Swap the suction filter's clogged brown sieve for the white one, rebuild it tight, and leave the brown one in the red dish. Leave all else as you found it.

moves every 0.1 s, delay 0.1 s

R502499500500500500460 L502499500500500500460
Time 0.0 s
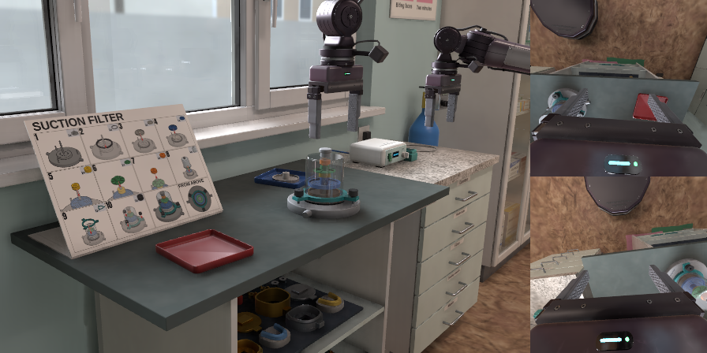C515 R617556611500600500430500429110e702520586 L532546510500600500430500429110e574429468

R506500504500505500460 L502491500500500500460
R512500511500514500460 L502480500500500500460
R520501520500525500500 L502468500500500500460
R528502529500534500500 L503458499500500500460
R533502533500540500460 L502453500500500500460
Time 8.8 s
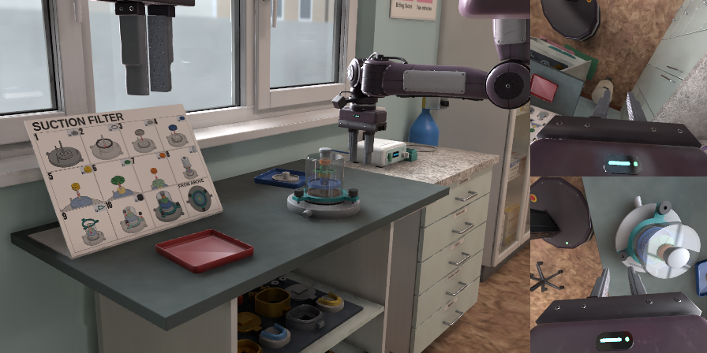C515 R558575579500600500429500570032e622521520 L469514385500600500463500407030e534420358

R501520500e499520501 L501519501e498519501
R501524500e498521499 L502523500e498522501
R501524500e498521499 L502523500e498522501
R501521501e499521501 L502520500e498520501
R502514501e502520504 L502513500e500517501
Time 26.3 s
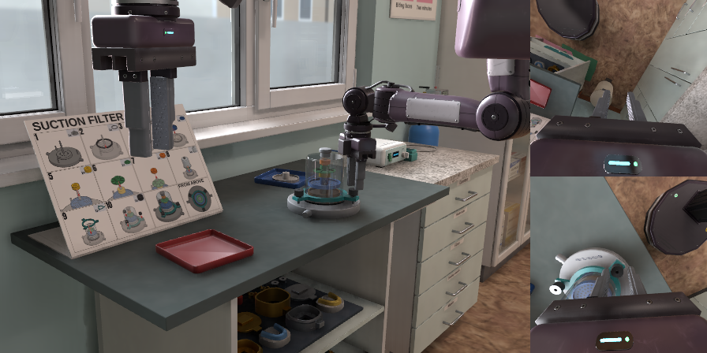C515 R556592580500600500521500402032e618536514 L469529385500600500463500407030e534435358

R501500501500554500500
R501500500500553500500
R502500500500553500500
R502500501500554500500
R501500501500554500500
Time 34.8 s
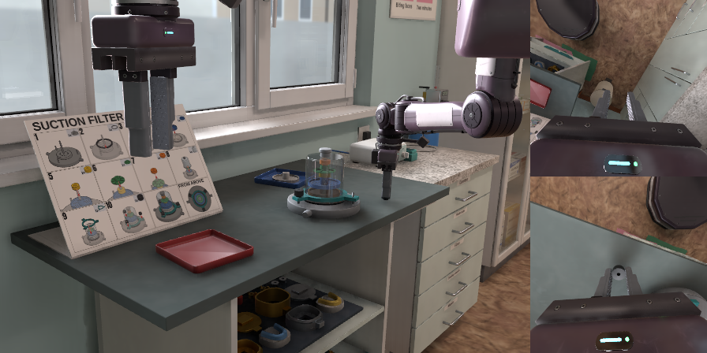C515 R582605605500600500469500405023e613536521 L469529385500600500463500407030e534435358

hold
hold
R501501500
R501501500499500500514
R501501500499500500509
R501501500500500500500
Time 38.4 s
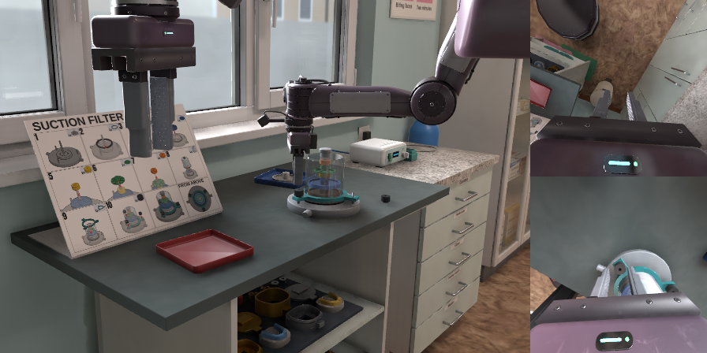C515 R519588579500600500497500600032e588531536 L469529385500600500463500407030e534435358

R502505501e497505500 L503504501e498505502
R502505500e498506502 L502505501e498506502
Re498503502 L502501500
R501499501
hold
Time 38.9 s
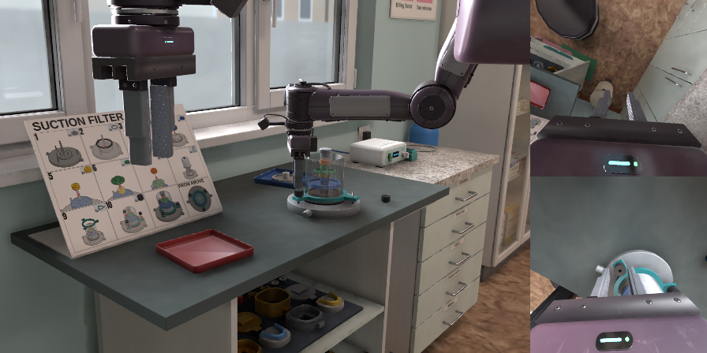C515 R520590579500600500497500600032e588533536 L469530385500600500463500407030e534437357

hold
R503504502
R504509504
R504511502
R502509500
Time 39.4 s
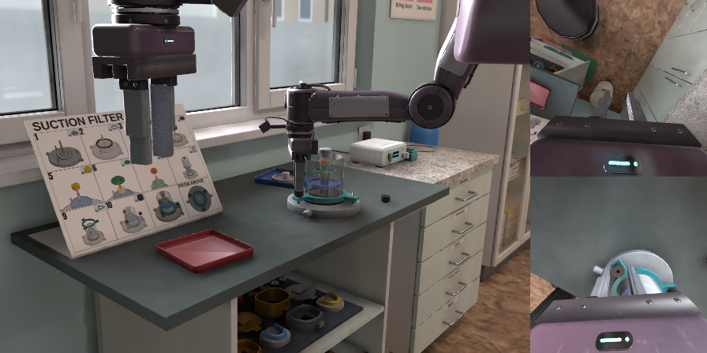C515 R520593580500600500497500600032e587533534 L469530385500600500463500407030e534437357

R502505501
hold
hold
R501500500
R501500500499500500480
R501499500
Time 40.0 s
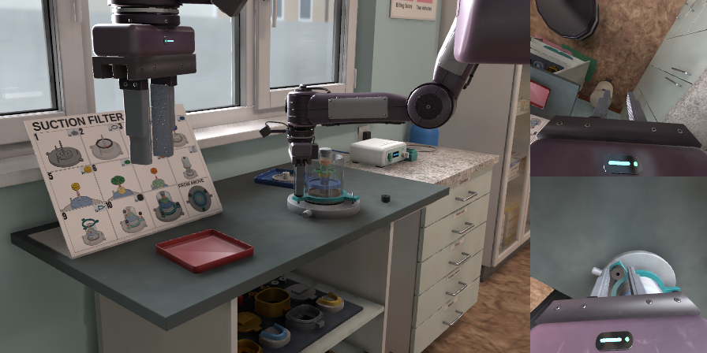C515 R521595580500600500497500600032e586533532 L469530385500600500463500407030e534437357

R501499501500500500500
hold
hold
hold
R502500502500496500500
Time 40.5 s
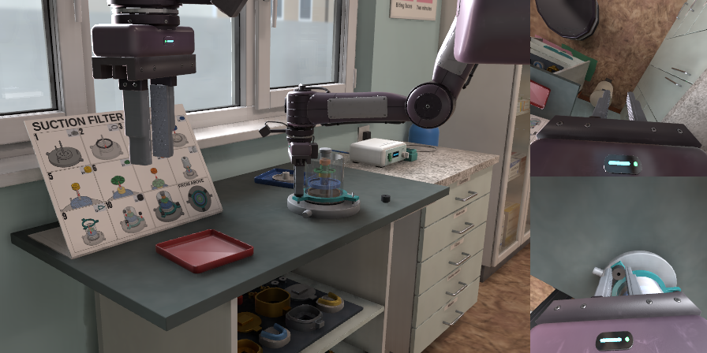C515 R520595580500600499497501600023e586533532 L469531385500600500463500407030e534437357

R502500502500477501500
R502500502500457501500
R502500502501448500500
R502500502501447500500
R501500502500447500500
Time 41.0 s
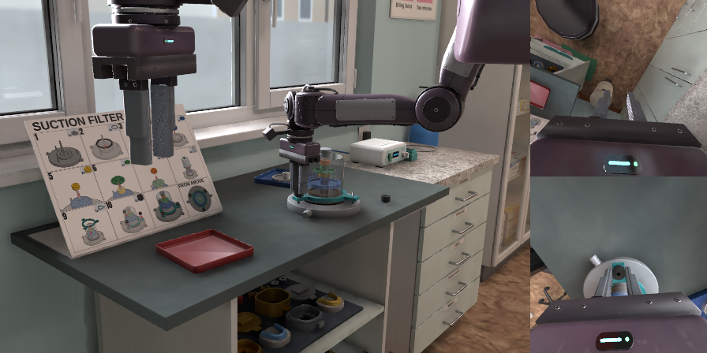C515 R521595579500600499437501578023e590535532 L469530385500600500463500407030e534437357

R501500503500446500500
R501500503501446501500 L501499501
R501500503501447501500
R501500502500446500500
R501500502500446500500
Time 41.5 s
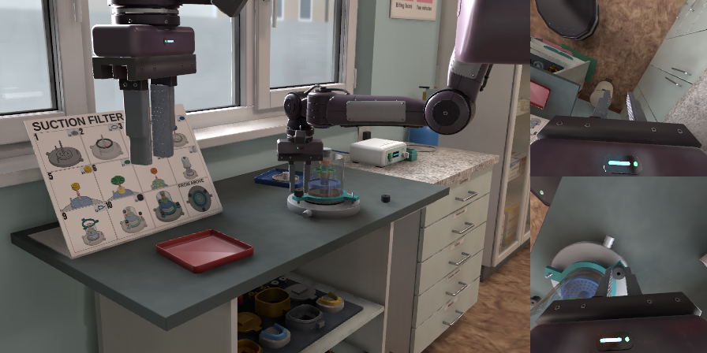C515 R521595580501600499403500477022e596536532 L469530385500600500463500407030e534437358

R501500502501446501500
R501500502501447501500
R501500502500447500500
R501500502500446500500
R501500502500446501500
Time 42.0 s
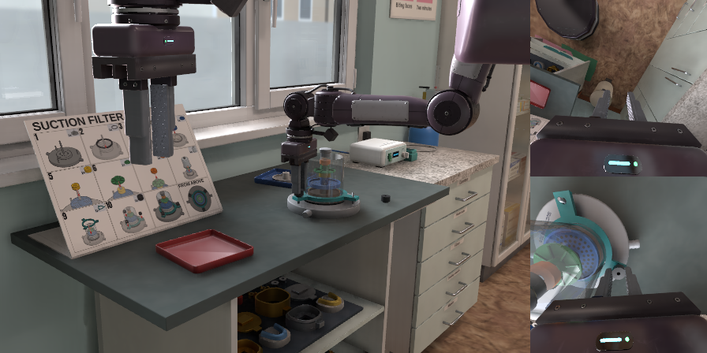C515 R521595580501600500460500409022e597536532 L469530385500600500463500407030e534437358

R501500502500446501500
R500500502500447500500
R500500502500447500500
R500500502500447501500
R500500502500446501500
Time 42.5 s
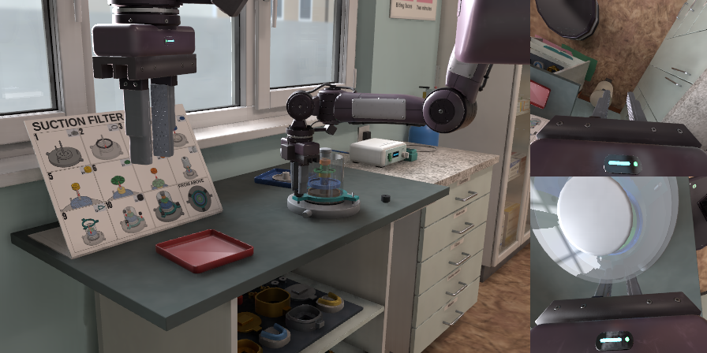C515 R521595580500600500557500418022e596536534 L469530385500600500463500407030e534437358

R500500502500446501500
R500500502500446501500
R500500502500447501500
R500500502500447501500
R500500502500446501500e496494517
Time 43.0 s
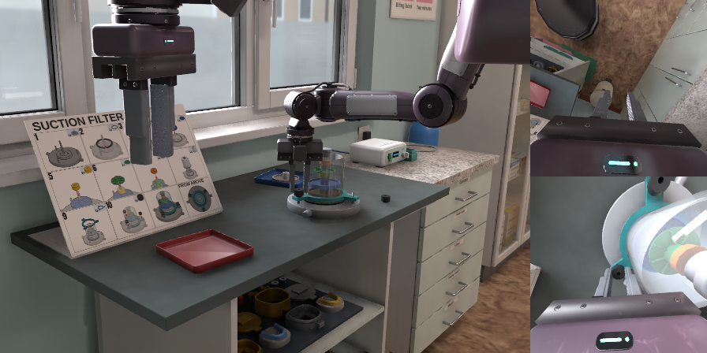C515 R521595580501600499599500517022e592533541 L469530385500600500463500407030e534437358

R500500502500446501500e499497510
R500500502500447501500e501499505
R500500502500447501500e500499505
R500500502500447501500e500499504
R500500502499450501500e500499504
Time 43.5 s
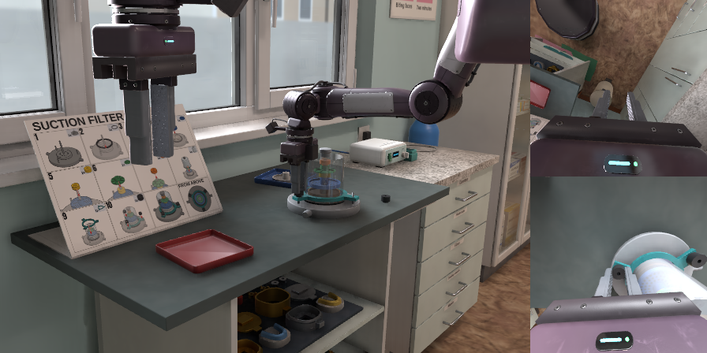C515 R521595580501600500537499593022e591532543 L469530385500600500463500407030e534437358

R500500502499469501500
R500500502500489501500
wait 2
R500500502500500501515
R500500502500500501510
hold
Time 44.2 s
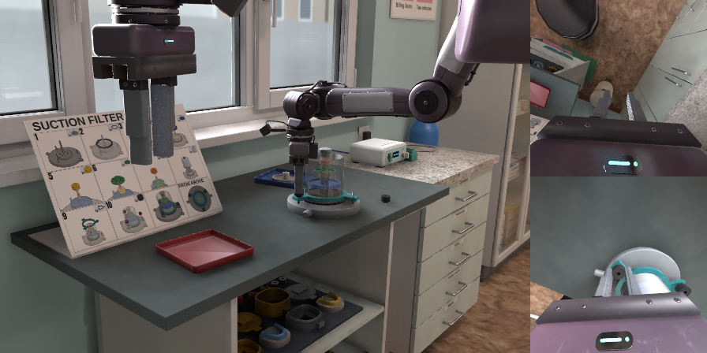C515 R521595580501600500510500599022e591532544 L469530385500600500463500407030e534437358

hold
hold
R502499500
R502498499500504500500
R500494499500525500500
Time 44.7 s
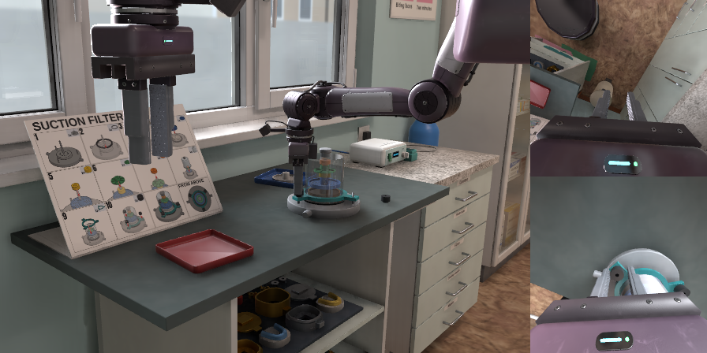C515 R520595580500600500510500599032e592532544 L469530386500600500463500407030e534437358

R499491499500547500500
R499493498500555500500
R499496499500557500500
R500499500500557500500
R501499500501556500500
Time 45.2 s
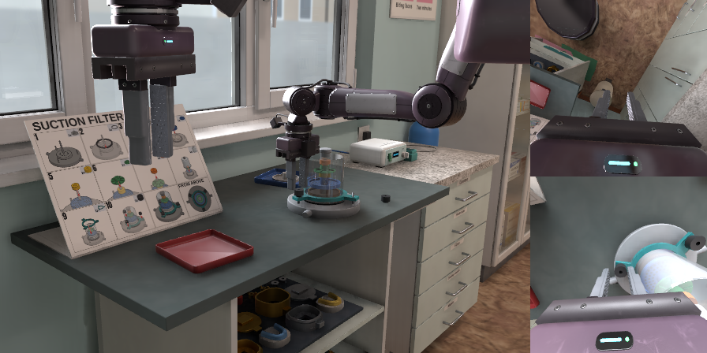C515 R519592579500600499586501551032e593535535 L469531385500600500463500407030e534437358

R502500501501556500500
R501500501500557500500
R501500500500557500500
R501499500500556500500
R501499500500556500500
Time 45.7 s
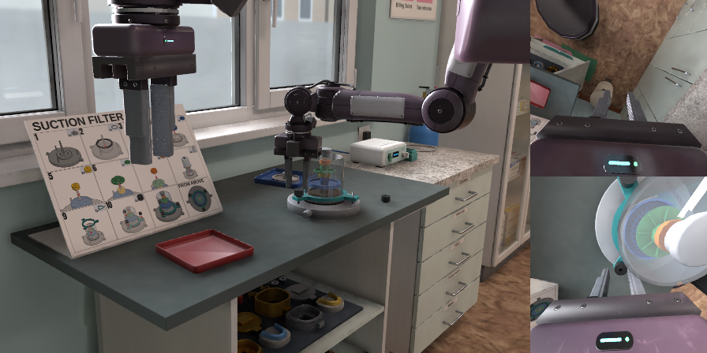C515 R519592579500600500584500446032e596536532 L469530385500600500463500407030e534437358

R502500501500557500500
R502500501501557499500
R501499501500557499500
R501499501500556500500
R501500500500556500500
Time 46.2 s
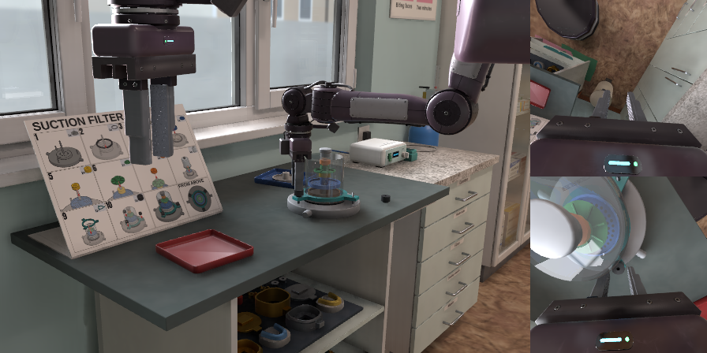C515 R520592579500600500500500400032e597536532 L469530385500600500463500407030e534437358

R501500500500557500500
R501499500500557500500
R502499500500557500500
R502500500500557500500
R501500501500556499500e484495505
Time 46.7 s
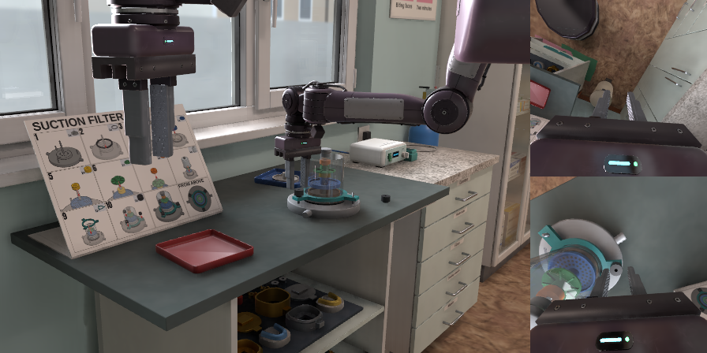C515 R520592579500600500411500455032e595535533 L469530385500600500463500407030e534437358

R501500501500556499500
R502500501500557500500
R503502501500557500500
R504505502500556500500e485496497
R504507502500553500500e489497494
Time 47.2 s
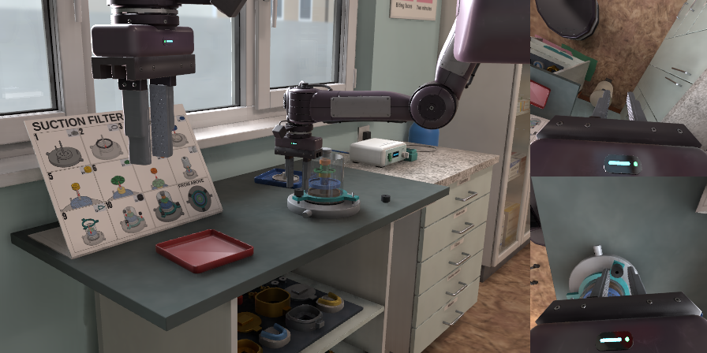C515 R520593580500600500427500568032e586533533 L469530385500600500463500407030e534437358

R503505501500532499500e494498496
R502501500500510500500
hold
hold
R501500501500500500480
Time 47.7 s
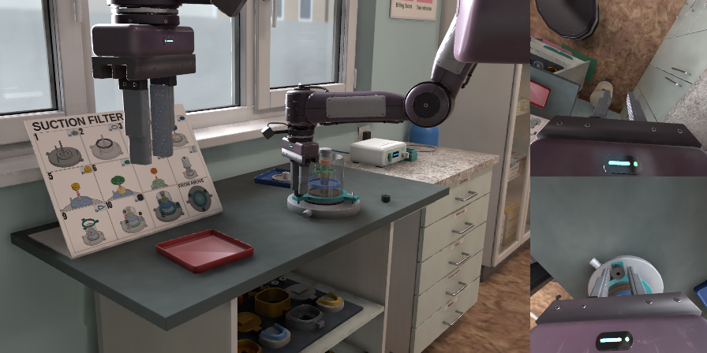C515 R521595580500600499459500591032e585533532 L469530385500600500463500407030e534437358

hold
hold
R501499500
hold
hold
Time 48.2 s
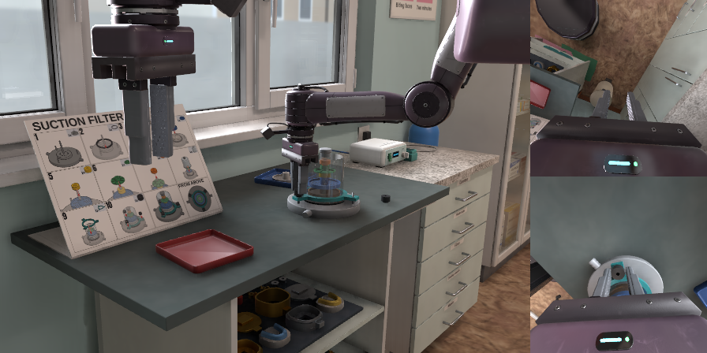C515 R521595580500600499459501591024e585533532 L469531385500600500463500407030e534437358

R501499502500496500500
R501499502500477500500
R501499502501457500500
R501499502501448500500
R501499502500446500500
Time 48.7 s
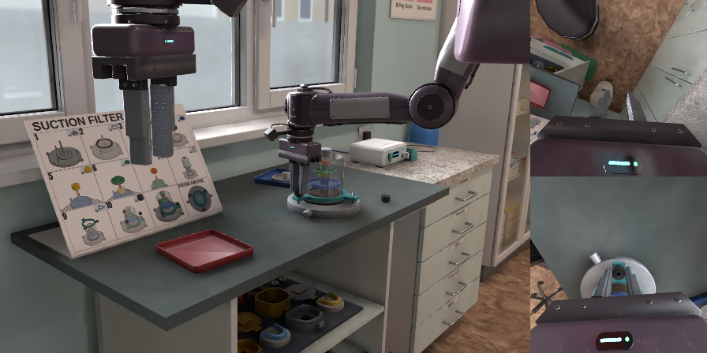C515 R521595580501600499424501565023e590534532 L469530385500600500463500407030e534437358

R501499502500446501500
R501499502500446501500
R501499502501446500500
R501499502501446500500
R501499502500447501500
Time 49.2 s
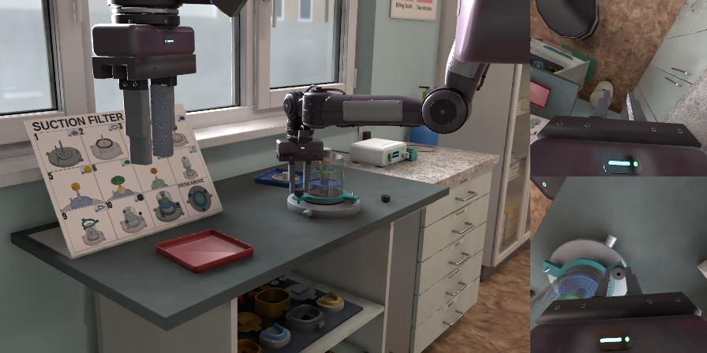C515 R521595579501600500402501478023e595536532 L469530385500600500463500407030e534437358

R501499502500446501500
R501499502501446501500
R501499502501446501500
R500499502500446500500
R500499502500446500500
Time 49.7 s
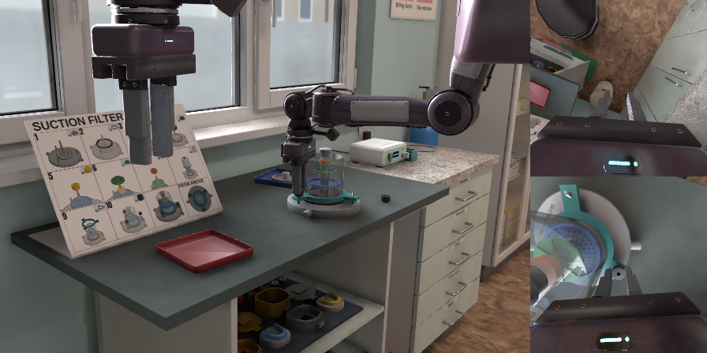C515 R521595580500600500468500405023e598536531 L469530385500600500463500407030e534437358

R500499502500446501500
R500499502500447501500
R501499502500447501500
R501499502500446501500
R501499502500446501500
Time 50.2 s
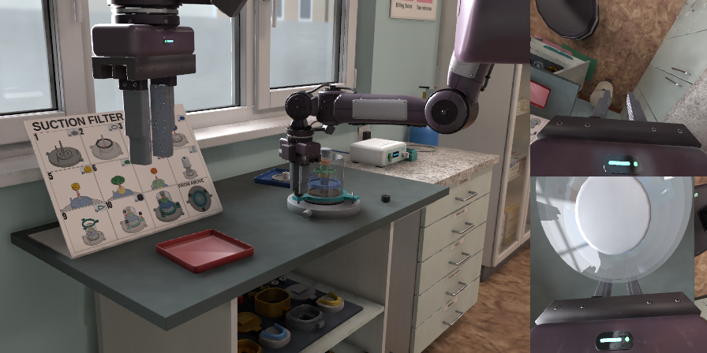C515 R521595580500600500572500431023e596536533 L469531385500600500463500407030e534437358

R500498502501446501500
R500499502501446501500
R500499502501446501500
R500499502500447501500
R500498502500447501500
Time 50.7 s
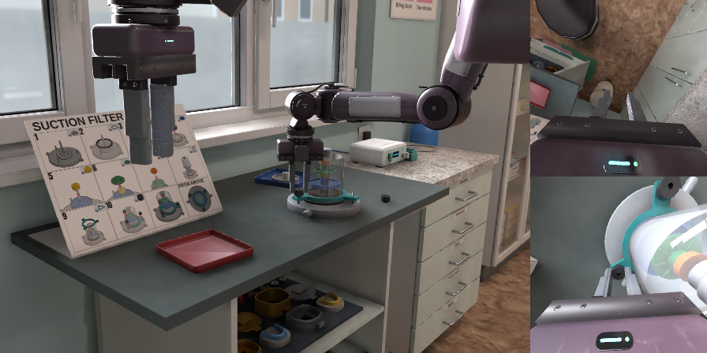C515 R521595580500600500596500526022e593534539 L469530385500600500463500407030e534437358

R500498502501446501500e495495515
R500498502501446501500e497497510
R500498502500446501500e499498506
R500498502500450501500e499498505
R500498502500469501500
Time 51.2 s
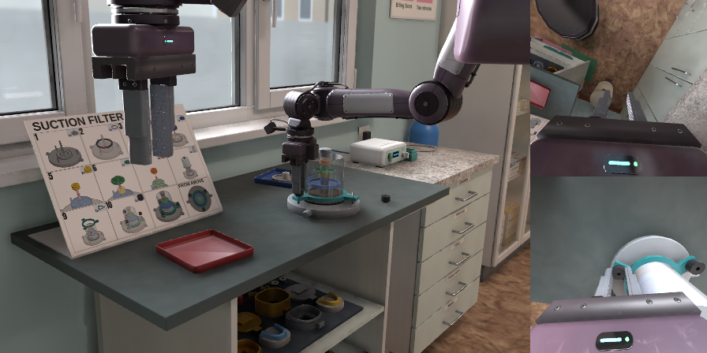C515 R521595580501600500528500596022e591532543 L469530385500600500463500407030e534437358

R500499502500489501500
hold
hold
R500499502500500501515
R500499502500500501510
hold
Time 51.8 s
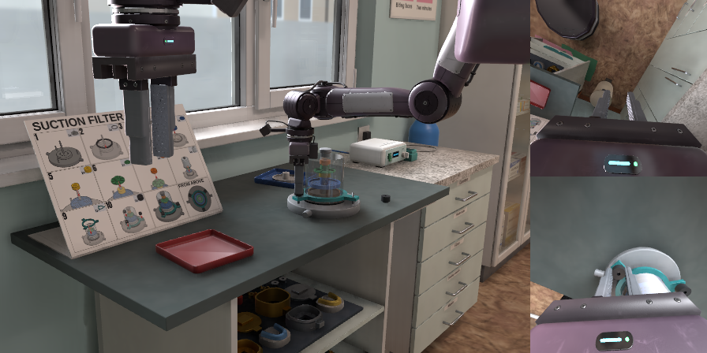C515 R521595580501600500510500600022e591532544 L469530385500600500463500407030e534437358

hold
hold
R502499500
R502496499500514500500
R500493498500537500500
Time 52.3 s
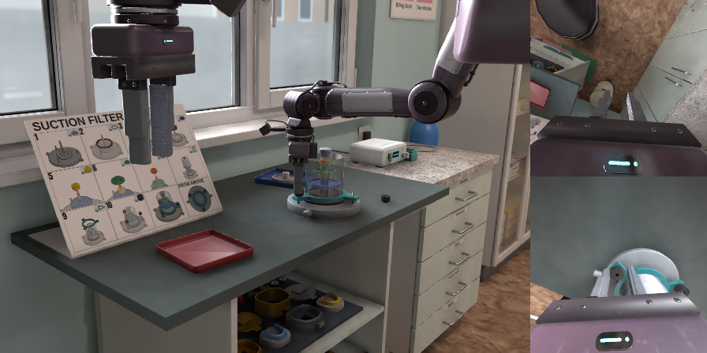C515 R520594580500600500513500599032e591532544 L469530386500600500463500407030e534437358

R499492498500552500500
R499494499500557500500
R500498500500557500500
R500499500500556500500
R501499501501556500500
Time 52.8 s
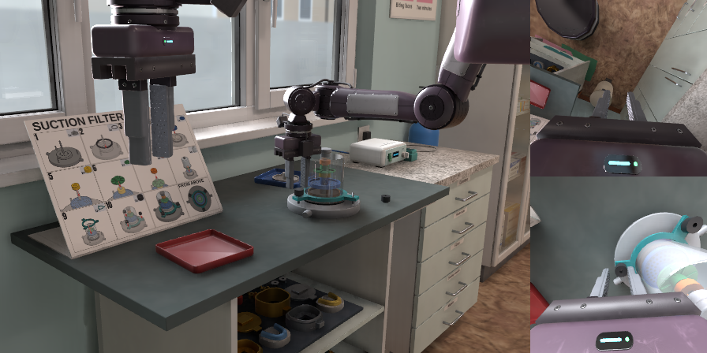C515 R520592579500600499591500541032e592535536 L469531385500600500463500407030e534437358

R501499500501557500500
R502500500500557500500
R501500500500556500500
R501500501500556500500
R502500501500557500500
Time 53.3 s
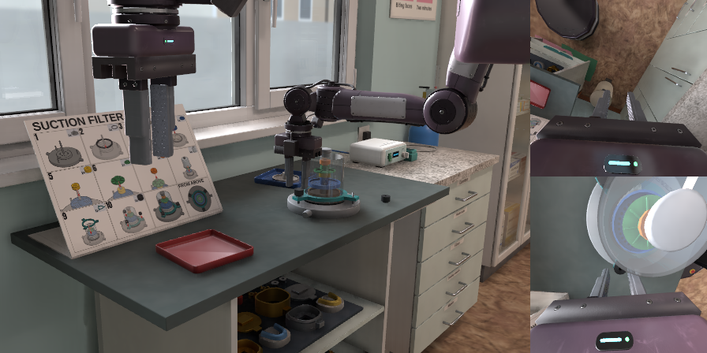C515 R519592579500600500578500437032e596536532 L469530385500600500463500407030e534437358

R501499500500557500500
R501499501500557500500
R502500501500557499500
R501500500500556499500
R501499500500556500500
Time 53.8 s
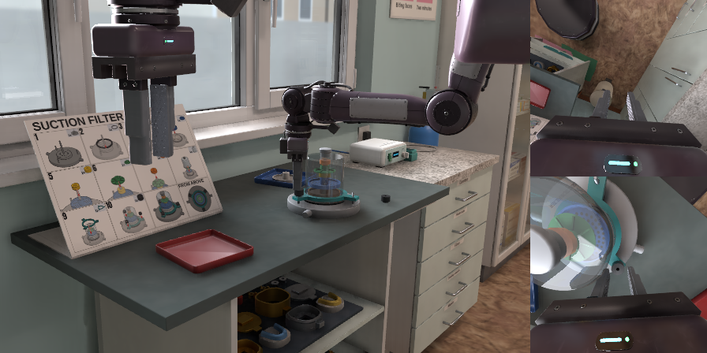C515 R520592579500600500468500405032e597536532 L469530385500600500463500407030e534437358

R501499501500557500500
R501500501500557500500e489497505
R501500500500557500500
R501499500500556499500
R502499500500556499500
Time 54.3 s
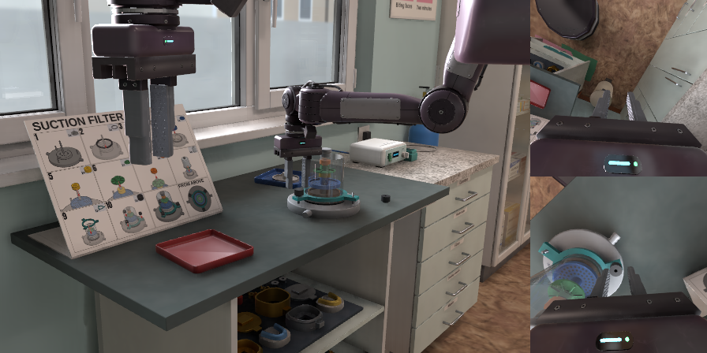C515 R519592579500600500403500476032e593535533 L469530385500600500463500407030e534437358

R502500501500557500500
R503501502500557500500
R503503502500557500500
R504507501500556499500e488496493
R503507501500543499500e495498494
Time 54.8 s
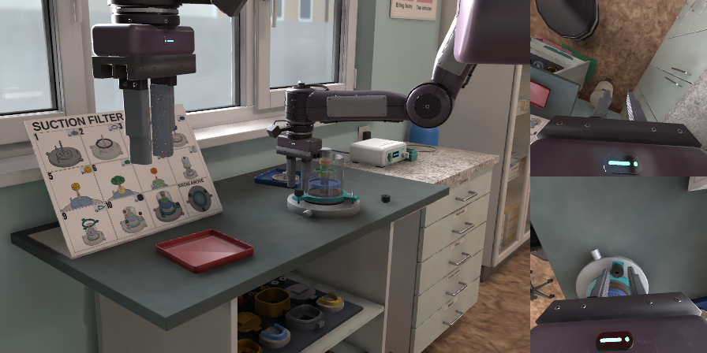C515 R520593580500600499435500576032e586533534 L469530385500600500463500407030e534437358

R503503501500520500500
hold
hold
hold
R501500500500500500480
hold
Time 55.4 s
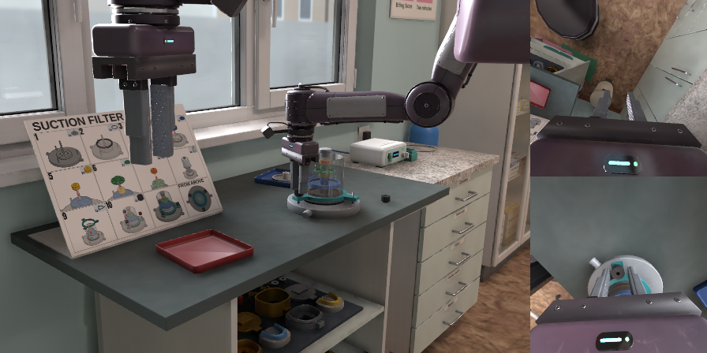C515 R521595580500600499459501591032e585533532 L469530385500600500463500407030e534437358

hold
R501499501
hold
hold
R501499502501488500500
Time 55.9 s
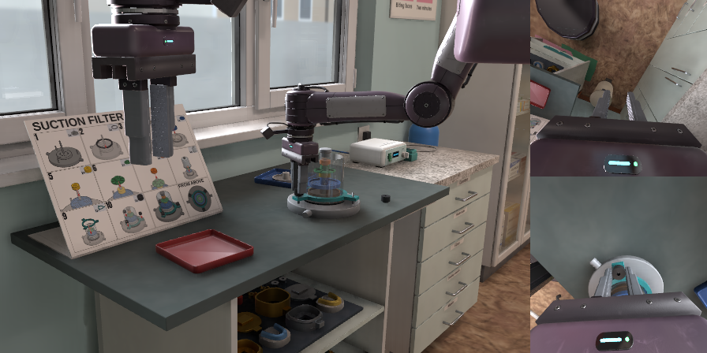C515 R521595580500600499459501591024e585533532 L469530385500600500463500407030e534437358

R501499502501466500500
R501499502500451501500
R501499502500447501500
R501499502500446500500
R501499502501446500500
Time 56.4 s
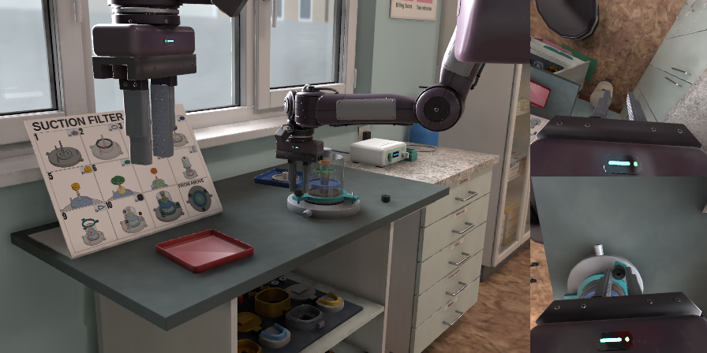C515 R521595580500600499404501529023e592535532 L469530385500600500463500407030e534437358

R501499502501446501500
R501499502500446501500
R501499502500446500500
R501499502500446501500
R501499502500446501500
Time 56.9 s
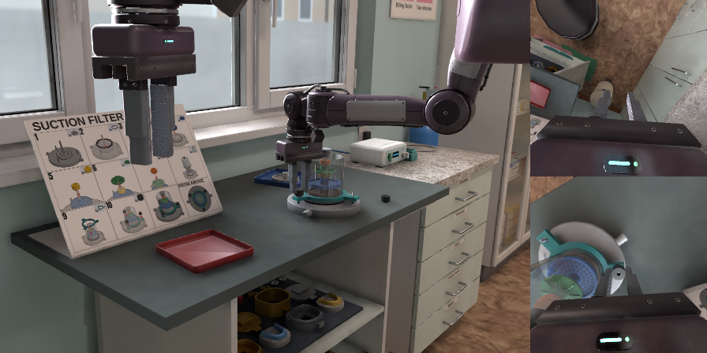C515 R521594580501600500419500441023e596536532 L469530385500600500463500407030e534437358

R501499502501446501500
R501499502500446501500
R500499502500446501500
R500499502500446501500
R500499502500447501500
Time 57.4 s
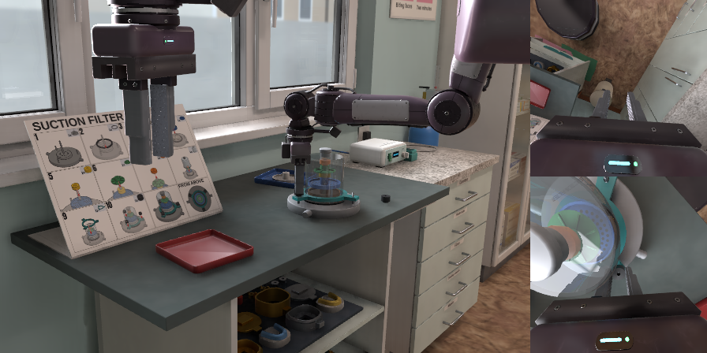C515 R521594580500600500509500400023e598536532 L469530385500600500463500407030e534437358

R500499502500447501500
R500499502500446500500
R500499502500446500500
R500499502500446501500
R500499502500446501500
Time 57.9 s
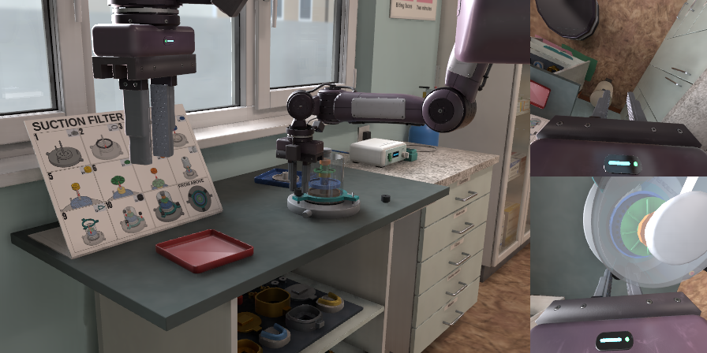C515 R521594580500600500594500466023e595535535 L469530385500600500463500407030e534437358

R500499502500446501500
R500499502500447501500
R500499502500446501500
R500499502501446501500e495495515
R500499502501447501500e497496512
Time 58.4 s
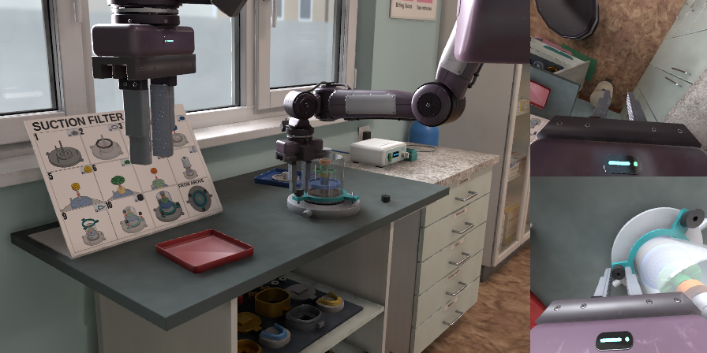C515 R521594580501600499584500555023e592533540 L469530385500600500463500407030e534437358

R500499502500446501500e498497508
R500499502500446501500e498498506
R500499502500458501500e499498505
R500499502499480501500
hold
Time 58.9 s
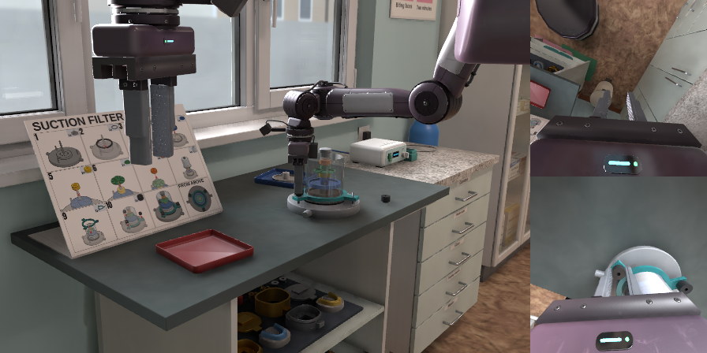C515 R521594580501600500512500599023e591532543 L469530385500600500463500407030e534437358

hold
R501499502500500501515
R501499502500500501509
hold
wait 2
R501499500
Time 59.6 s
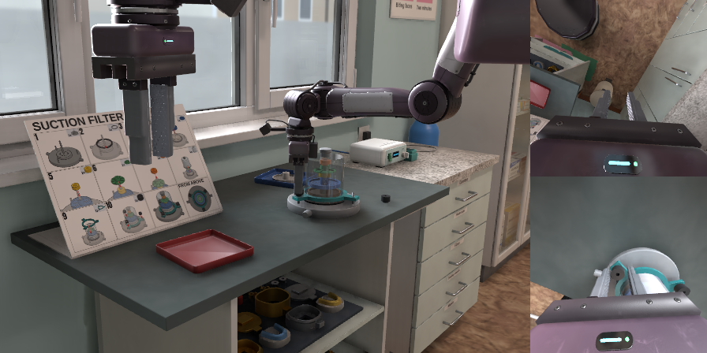C515 R521594580500600500510500599032e591532543 L469530386500600500463500407030e534437358

R501498500500504500500
R500495499500523500500
R499492498500543500500
R499493498500552500500
R500496499500554500500
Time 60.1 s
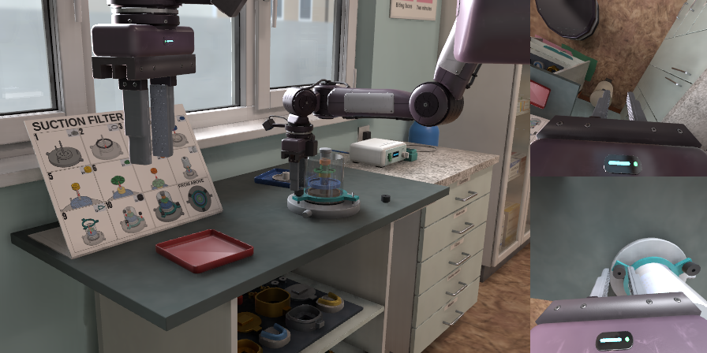C515 R520592580500600499562501579032e591534537 L469530385500600500463500407030e534437358

R501498500500554500500
R501499501501554500500
R502501501501553500500
R503502501500553500500
R504505502500553500500
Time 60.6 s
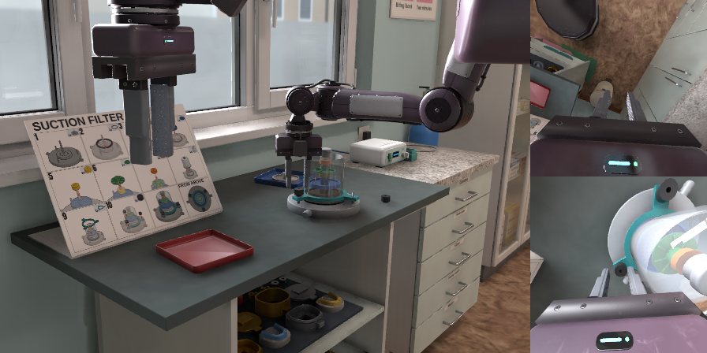C515 R520592580500600500600500496032e595535534 L469530385500600500463500407030e534437358

R503507502500550500500
R502505502500531500500
hold
hold
hold
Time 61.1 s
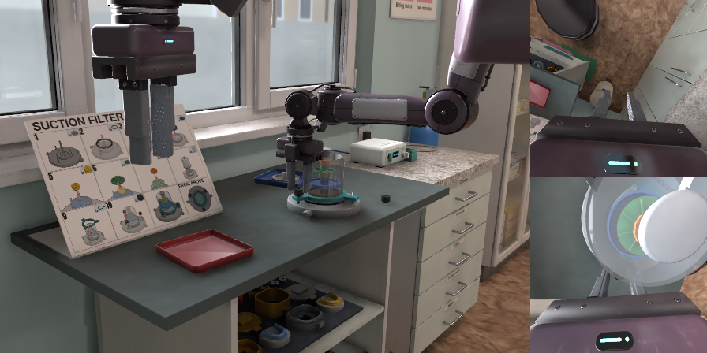C515 R520594580500600500581500441032e597536532 L469530385500600500463500407030e534437358

R502500500
R502500500500500500480
hold
hold
hold
hold
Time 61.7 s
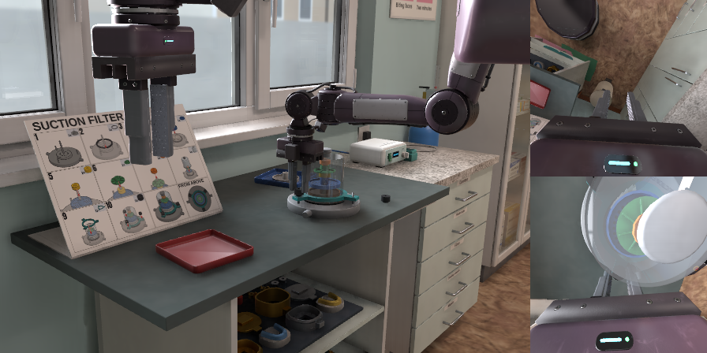C515 R521594580500600500581500441022e597536532 L469530385500600500463500407030e534437358

hold
R500499501500496501500
R500499501500479501500
R500499501500460501500
R500499501500451501500
